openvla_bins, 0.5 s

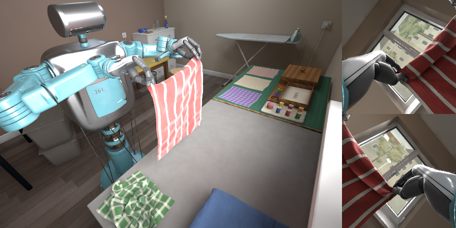R -69 -97 509, 68 73 -13, 50 -58 -65, 0, tips 18 44 122, 22 54 126, 7 48 122. L 108 -230 674, 68 72 -13, -23 38 90, 0, tips 18 -44 123, 22 -56 126, 4 -48 122. Base. Camera 1461, -7 -81 -58

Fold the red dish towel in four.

128 116 119 125 131 124 0 128 128 128 128 128 128 128 128 128 127 117 120 124 130 125 0 128 128 128 128 128 128 128 128 128 128 128 128
